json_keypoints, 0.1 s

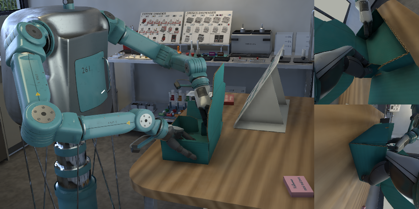R 543 -107 25, 72 0 -69, 0 100 0, 8, tips 12 35 123, 20 55 122, 4 59 123. L 541 98 53, 22 9 -97, -38 92 0, 0, tips 16 -40 124, 21 -51 126, 4 -52 126. Base. Camera 830 -1115 539, -35 88 -31, 93 36 -5
{"right": {"points": [456.1, -107.1, 108.0, 542.9, -120.9, 25.2, 542.9, -93.4, 25.1], "thumb": [11.8, 34.7, 122.6], "index": [20.4, 55.3, 122.4], "middle": [4.3, 59.1, 123.1]}, "left": {"points": [514.6, 87.7, 170.0, 536.7, 107.5, 53.3, 544.4, 89.0, 53.4], "thumb": [15.7, -39.6, 123.7], "index": [20.7, -50.8, 125.6], "middle": [3.8, -51.8, 125.5]}, "base": [0.0, 0.0, 0.000]}

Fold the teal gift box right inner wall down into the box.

{"right": {"points": [454.0, -110.2, 87.8, 543.7, -119.0, 7.9, 543.3, -98.8, 7.9], "thumb": [16.0, 45.7, 119.8], "index": [20.4, 54.0, 122.5], "middle": [4.3, 58.4, 122.6]}, "left": {"points": [516.7, 87.6, 168.4, 538.6, 107.7, 51.7, 546.3, 89.2, 51.7], "thumb": [23.3, -73.5, 105.8], "index": [18.8, -27.3, 113.6], "middle": [5.2, -41.8, 120.0]}}
